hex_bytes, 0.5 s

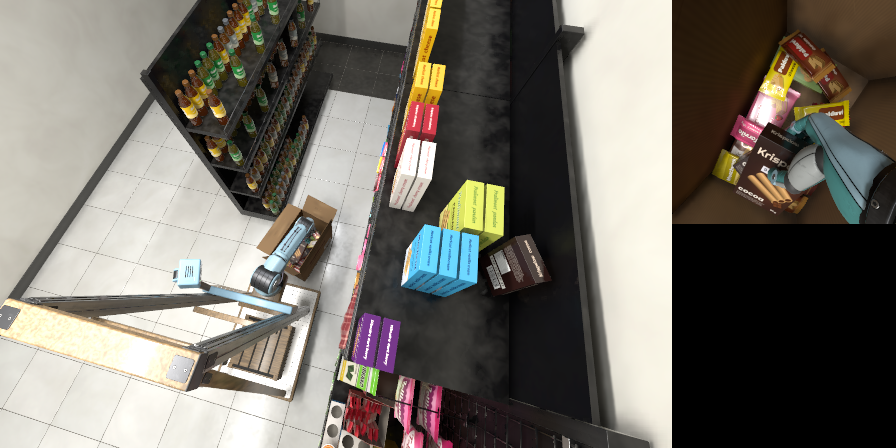R -312 2157 748, -58 58 -57, 29 80 52, 36, tips 16 20 124, 21 72 126, 4 70 126, -12 69 122, -27 83 109. Camera 2352, -1 92 40, 100 1 0

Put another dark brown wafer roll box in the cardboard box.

8008008008008008006E97F67B08008018697F77FF88C7F980088E8017FE8557F4
